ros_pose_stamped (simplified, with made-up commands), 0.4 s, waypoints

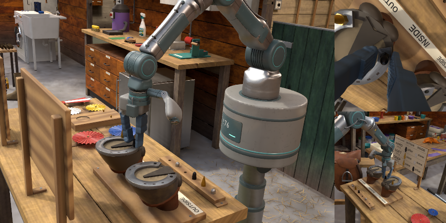R 639 188 138, 0 -1 -100, -59 81 -1, 22. Base. Camera 1004 1180 622, -40 -85 -34, -91 40 5
pose: {position: {x: 0.6392, y: 0.1881, z: 0.1382}, orientation: {x: 0.310, y: -0.951, z: 0.004, w: 0.001}}
gripper: {position: 0.0223}
base: {forward: 0.0000, left: 0.0000, turn_left: 0.000}

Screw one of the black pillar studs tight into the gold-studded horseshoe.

pose: {position: {x: 0.6349, y: 0.1801, z: 0.1376}, orientation: {x: 0.717, y: -0.697, z: 0.002, w: 0.002}}
base: {forward: 0.0001, left: 0.0000, turn_left: 0.000}
